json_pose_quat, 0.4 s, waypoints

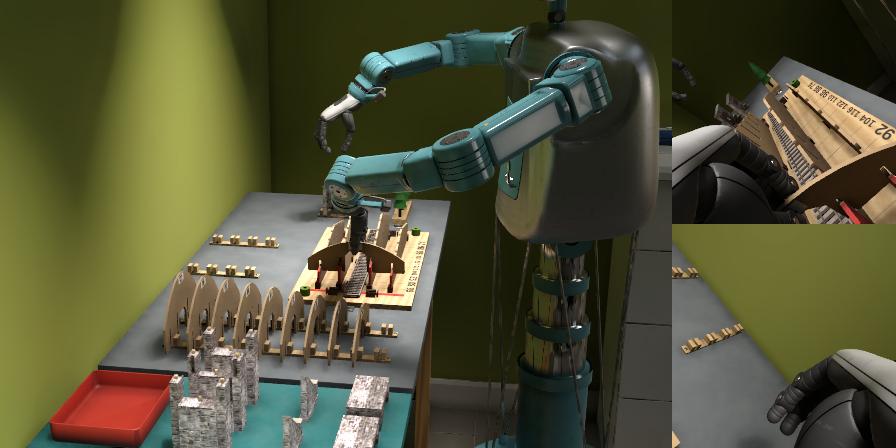R 501 -358 194, 0 0 -100, 100 1 0, 26, tips 15 27 124, 24 67 126, 7 67 126. L 470 99 91, 4 -9 -100, 18 98 -8, 0, tips 15 -40 124, 24 -54 125, 6 -55 125. Base. Camera 563 2150 817, -2 -95 -31, -100 3 0
{"right": {"position": [0.501, -0.358, 0.194], "rotation": [0.001, 0.703, 0.711, -0.001], "gripper": 0.026, "thumb": [0.015, 0.027, 0.124], "index": [0.024, 0.067, 0.126], "middle": [0.007, 0.067, 0.126]}, "left": {"position": [0.470, 0.099, 0.091], "rotation": [0.023, 0.088, 0.995, -0.044], "gripper": 0.000, "thumb": [0.015, -0.040, 0.124], "index": [0.024, -0.054, 0.125], "middle": [0.006, -0.055, 0.125]}, "base": [0.000, 0.000, 0.000]}

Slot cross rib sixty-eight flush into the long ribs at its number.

{"right": {"rotation": [0.000, 0.704, 0.710, -0.001], "thumb": [0.015, 0.026, 0.124], "middle": [0.007, 0.067, 0.125]}, "left": {"position": [0.470, 0.099, 0.080], "rotation": [0.023, 0.088, 0.995, -0.043], "thumb": [0.017, -0.051, 0.120], "index": [0.023, -0.048, 0.123], "middle": [0.006, -0.051, 0.124]}, "base": [0.001, 0.000, 0.000]}
